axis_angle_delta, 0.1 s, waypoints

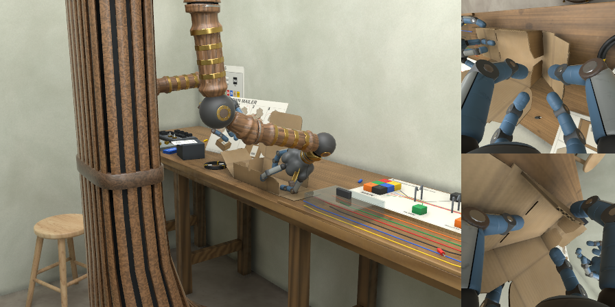R 491 -64 50, -5 81 -58, 1 59 81, 65, tips 0 -43 177, 72 3 179, 0 42 179, -100 3 177. L 479 250 161, 2 -57 -82, -73 56 -40, 50, tips 0 35 178, 34 0 178, 0 -35 179, -35 0 179. Base. Camera -650 -1582 594, 51 83 -23, 85 -52 -1

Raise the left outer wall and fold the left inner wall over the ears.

right position: 0.0 0.1 -0.5; rotation: 0.90 0.44 0.00 1.0; gripper: 8.6; thumb: 0.0 -2.2 0.4; index: -1.1 -1.2 -0.1; middle: 0.0 0.0 0.0; ring: 1.7 -1.1 0.3
left position: 0.0 0.0 0.0; gripper: 5.0; thumb: 0.0 0.0 0.1; index: 0.0 0.0 0.0; middle: 0.1 0.1 0.0; ring: 0.0 0.0 0.0
base: 0.0 0.0 0.0
